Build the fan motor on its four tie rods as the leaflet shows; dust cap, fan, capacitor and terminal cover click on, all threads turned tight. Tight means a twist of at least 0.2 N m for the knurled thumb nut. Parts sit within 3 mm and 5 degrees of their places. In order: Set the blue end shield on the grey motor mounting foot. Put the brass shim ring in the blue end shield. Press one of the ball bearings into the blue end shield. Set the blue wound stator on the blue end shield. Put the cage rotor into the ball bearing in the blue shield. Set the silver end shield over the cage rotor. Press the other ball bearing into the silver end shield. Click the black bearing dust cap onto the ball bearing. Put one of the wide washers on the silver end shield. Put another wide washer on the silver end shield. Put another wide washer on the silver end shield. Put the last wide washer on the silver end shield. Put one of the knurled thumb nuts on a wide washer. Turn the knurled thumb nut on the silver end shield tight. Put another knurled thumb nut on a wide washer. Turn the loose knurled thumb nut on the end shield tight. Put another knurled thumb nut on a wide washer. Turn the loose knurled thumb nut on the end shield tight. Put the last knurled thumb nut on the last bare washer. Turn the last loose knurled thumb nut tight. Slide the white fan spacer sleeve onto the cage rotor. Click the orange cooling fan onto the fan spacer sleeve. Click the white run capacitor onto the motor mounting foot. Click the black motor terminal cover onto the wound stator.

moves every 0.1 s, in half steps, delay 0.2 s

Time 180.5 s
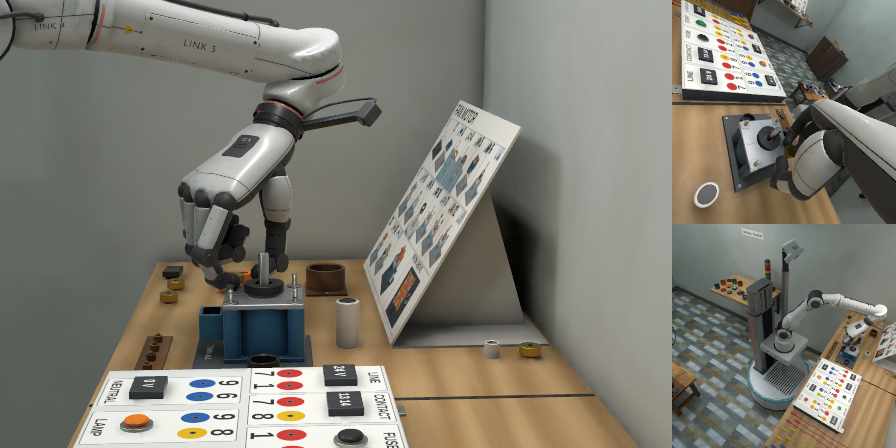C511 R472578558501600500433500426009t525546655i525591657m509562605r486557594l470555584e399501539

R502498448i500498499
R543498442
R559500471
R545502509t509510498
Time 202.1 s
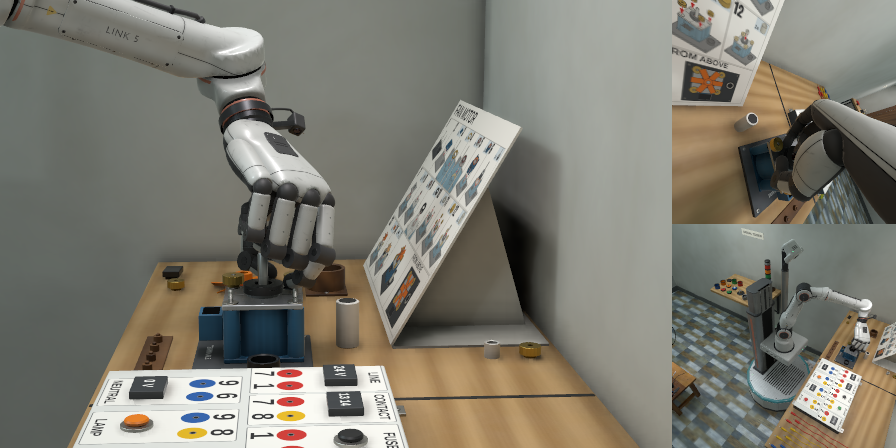C511 R481577554482597483568500427008t525546654i525589657m509561605r486557593l470556584e381491533

R514498512
R514496512t504501499
R514498512
R512498511t508504498
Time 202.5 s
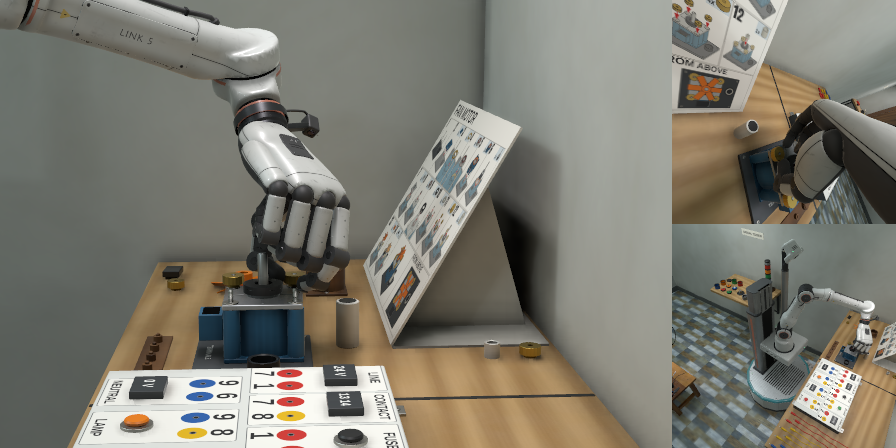C511 R486577553481597483568500427010t519543656i525588657m509561605r486557593l470556584e384493534

R509496504t508507497
Rt508509497
Rt508511496
Rt507512496
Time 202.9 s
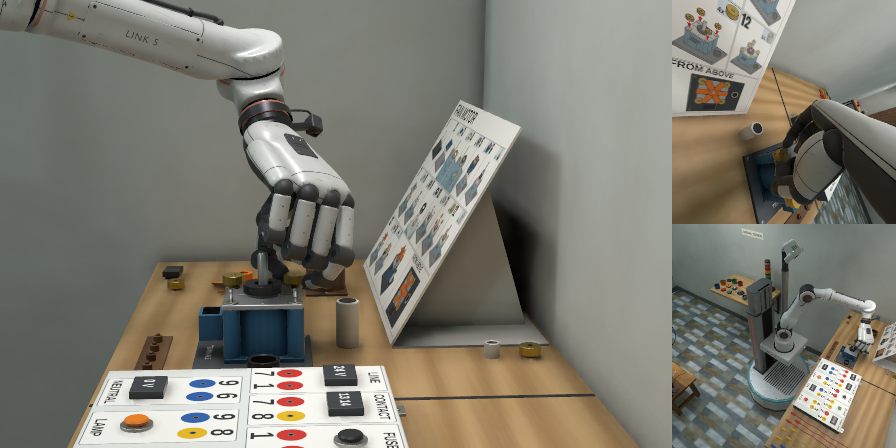C511 R487577555482597483568500427015t522539656i525588657m509561605r486557593l470556584e385493535

R508496498t507513496
R520496506t507514495
R529496518t508515495
R513498526t507516494
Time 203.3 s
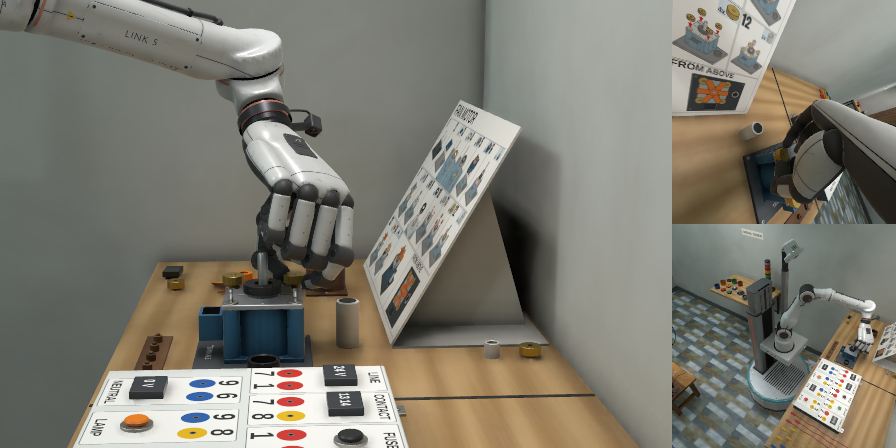C511 R487577556482597483568500427014t523539656i525588657m509561605r486557593l470556584e385493535

R483498525t501510496
R450496495t496495502
R439496458t494491504
R464498446
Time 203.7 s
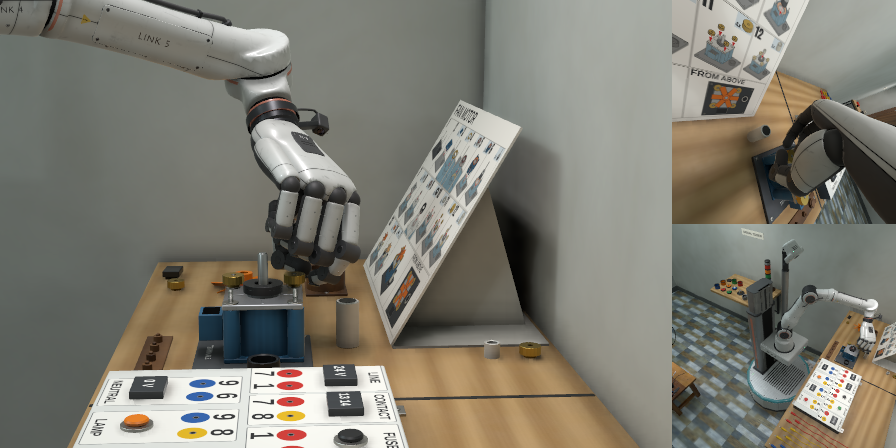C511 R489577561482597483568500427000t531555651i525588657m509561605r486557593l470556584e388495538

R504498459t497496501i500496498
R525502485i500499499
R523500506
R515498513
